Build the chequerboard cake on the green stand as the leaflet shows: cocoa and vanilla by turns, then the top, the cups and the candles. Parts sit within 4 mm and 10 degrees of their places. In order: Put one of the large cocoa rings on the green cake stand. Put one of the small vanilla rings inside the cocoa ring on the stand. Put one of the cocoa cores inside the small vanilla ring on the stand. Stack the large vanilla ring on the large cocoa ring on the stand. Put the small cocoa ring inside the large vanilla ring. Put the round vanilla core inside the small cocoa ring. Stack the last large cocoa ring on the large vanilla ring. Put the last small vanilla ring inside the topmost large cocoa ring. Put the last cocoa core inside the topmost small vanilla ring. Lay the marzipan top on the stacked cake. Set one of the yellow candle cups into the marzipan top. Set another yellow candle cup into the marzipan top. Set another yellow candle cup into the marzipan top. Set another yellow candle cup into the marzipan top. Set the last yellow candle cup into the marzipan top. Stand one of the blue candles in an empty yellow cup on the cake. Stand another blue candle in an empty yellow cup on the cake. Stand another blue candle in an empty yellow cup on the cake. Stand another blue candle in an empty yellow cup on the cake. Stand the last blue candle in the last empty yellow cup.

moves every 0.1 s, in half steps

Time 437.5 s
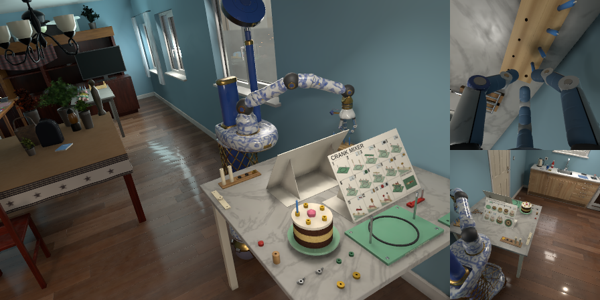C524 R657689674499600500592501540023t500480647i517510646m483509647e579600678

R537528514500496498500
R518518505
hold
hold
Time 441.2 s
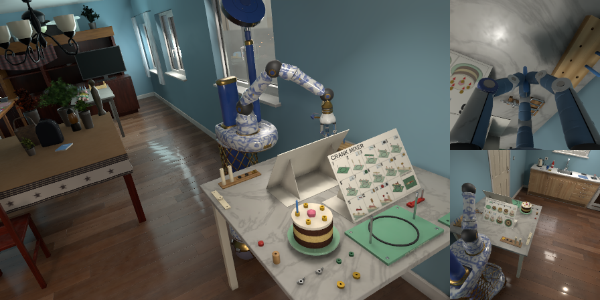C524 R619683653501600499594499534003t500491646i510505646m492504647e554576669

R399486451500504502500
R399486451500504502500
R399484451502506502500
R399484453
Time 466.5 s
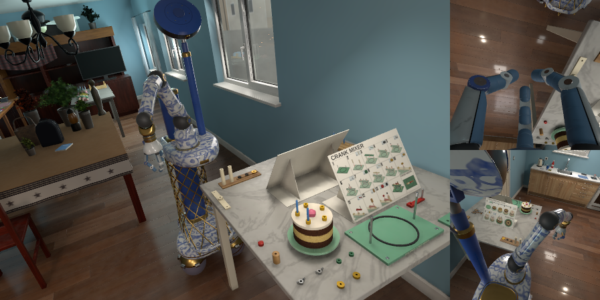C524 R392655570500600500599500513023t500481647i517510646m483510647e396562645

B501507500
B504515500
B506523500
B507532500
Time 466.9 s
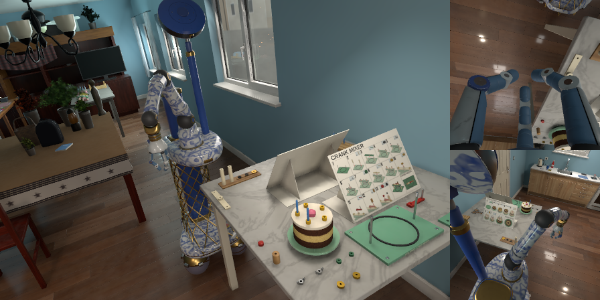C524 R400655572500600500599500513023t500481647i517510646m483510647e402562647

B509540500
B511547501
B512552501
B513557500
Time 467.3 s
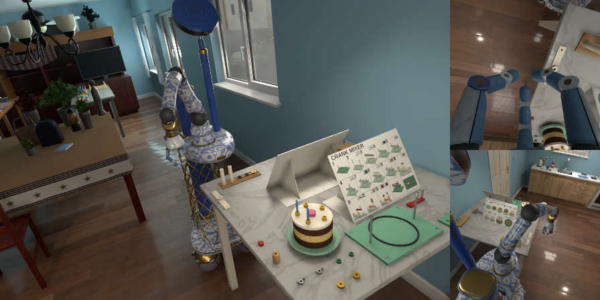C524 R421655577500600500599500513023t500481647i517510646m483510647e422562651

B514561500
B515563501
B515564501
B514564501
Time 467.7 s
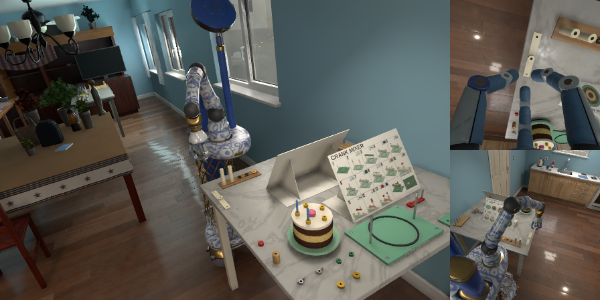C524 R449655583500600500599500513023t500481647i517510646m483510647e449562657

B514562500
B514559500
B513556501
B511549501
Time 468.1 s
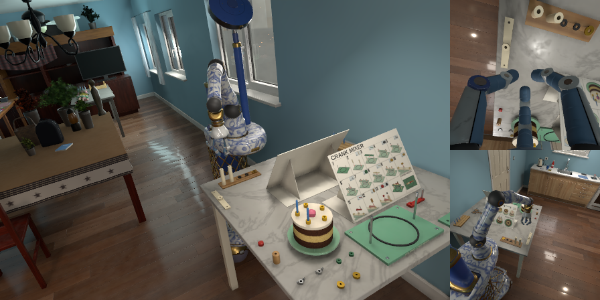C524 R475655589500600500599500513023t500481647i517510646m483510647e475562663

B510543500
B508536500
B507529500
B505520500
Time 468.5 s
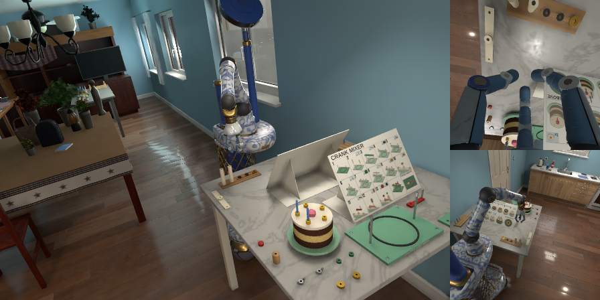C524 R489655592500600500599500513023t500481647i517510646m483510647e492562667

B503512500
hold
hold
hold
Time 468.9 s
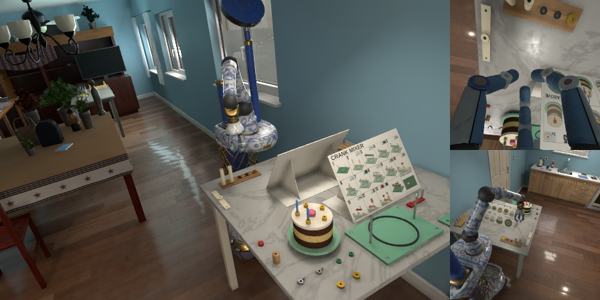C524 R491655592500600500599500513023t500481647i517510646m483510647e495562668

hold
hold
hold
R521504511
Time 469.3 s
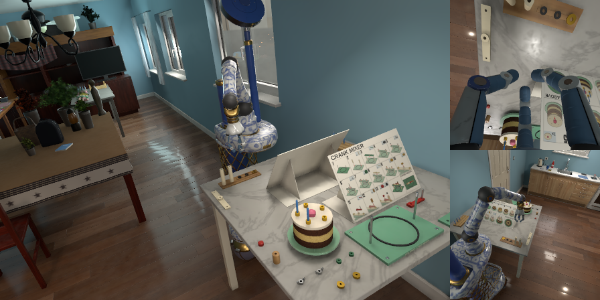C524 R491655593500600500599500513023t500481647i517510646m483510647e495562668

R543508524500498500500
R568510536500496500500
R584514544500496500500
R593516547500494500500
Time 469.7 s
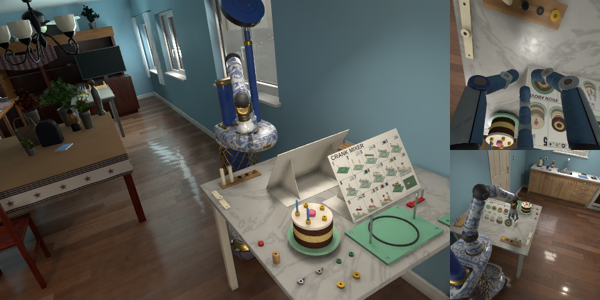C524 R507658601500600500599500516023t500481647i517510646m483510647e500559673

R597518551502494500500
R597518551502496500500
R597518551500496498500
R599518551500494498500
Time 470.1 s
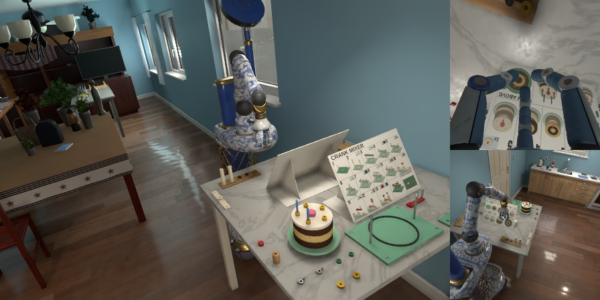C524 R528662613500600499598500520023t500481647i517510646m483510647e506556678

R599516551502494498500
R599518551502494498500
R597518553502494500500
R599518553
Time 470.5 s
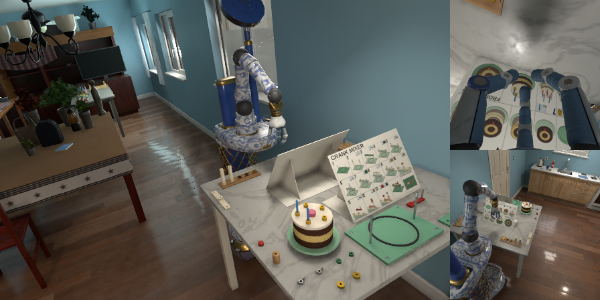C524 R549666625499600500597501524023t500481647i517510646m483510647e512556680

R599518551500496498500
R597518551500494498500
R597518551500494498500
R599518551502494498500
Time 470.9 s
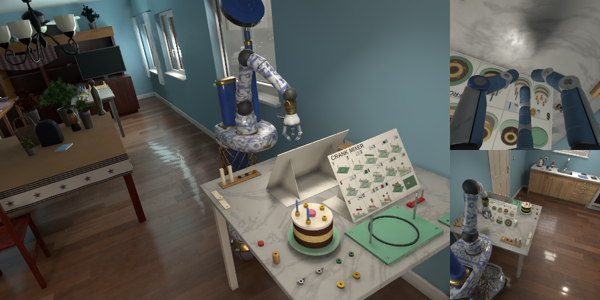C524 R570670636499600500596501528023t500481647i517510646m483510647e519557677

R599518551502496498500
R597518553500496498500
R597518553500494498500
R597518551500494498500
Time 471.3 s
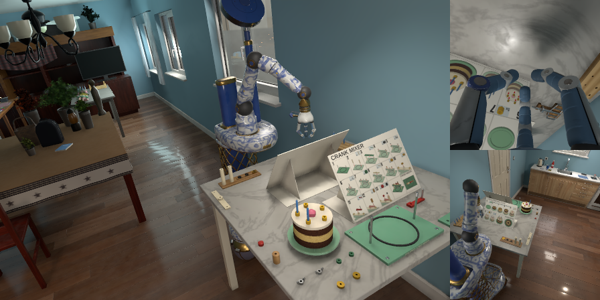C524 R591674648500600500595500532023t500481647i517510646m483510647e530562673

R597518551500494500500
R597518551
R599518551500496498500
R599518551500494498500
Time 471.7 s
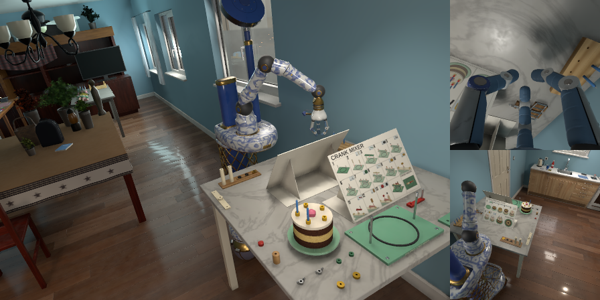C524 R613678659499600500594501535023t500481647i517510646m483510647e545569671

R595518551502494498500
R597518551500494498500
R597518551500494498500
R597520551500496498500
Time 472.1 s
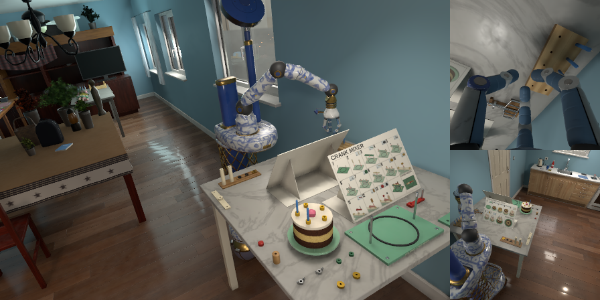C524 R634683671499600500592501539023t500481647i517510646m483510647e560580673

R595522549500496496500
R591526547500494496500
R580528542500494498500
R560530529
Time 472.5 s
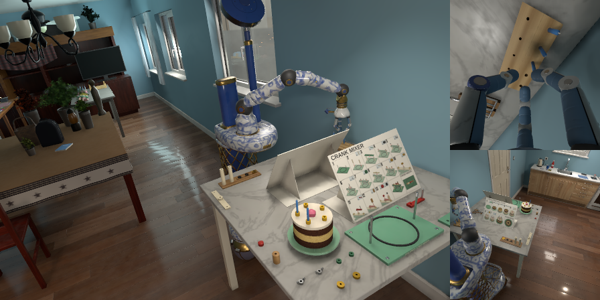C524 R652688682499600500591501542023t500481647i517510646m483510647e575594679

R537528516
R516518505
R504506502500498498500
hold
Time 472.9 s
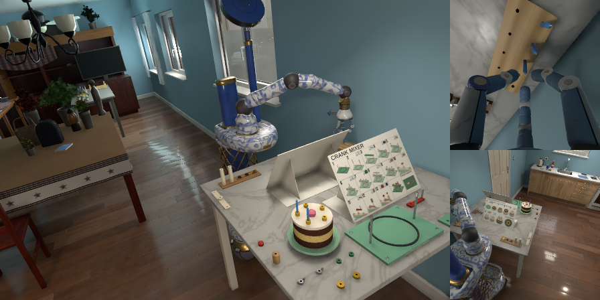C524 R655692683499600500590500543023t500481647i517510646m483510647e579600681

hold
R500516498
R500536498
R500550500
